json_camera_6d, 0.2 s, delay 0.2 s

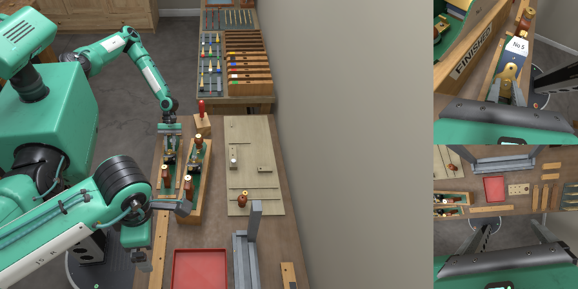R -146 199 613, 1 65 76, 12 75 -65, 110. L -222 20 1376, 0 100 8, -99 2 -17, 24. Base. Camera 1116, -1 -65 -76
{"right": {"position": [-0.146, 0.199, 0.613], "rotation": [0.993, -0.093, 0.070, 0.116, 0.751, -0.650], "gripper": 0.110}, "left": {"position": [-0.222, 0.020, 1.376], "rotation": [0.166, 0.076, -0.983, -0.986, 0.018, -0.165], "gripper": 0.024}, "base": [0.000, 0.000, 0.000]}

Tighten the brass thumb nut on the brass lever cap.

{"right": {"position": [-0.145, 0.199, 0.614], "rotation": [0.993, -0.093, 0.071, 0.116, 0.751, -0.650], "gripper": 0.110}, "left": {"position": [-0.221, 0.021, 1.376], "rotation": [-0.518, 0.071, -0.852, -0.855, -0.034, 0.517], "gripper": 0.000}, "base": [0.000, 0.000, 0.000]}
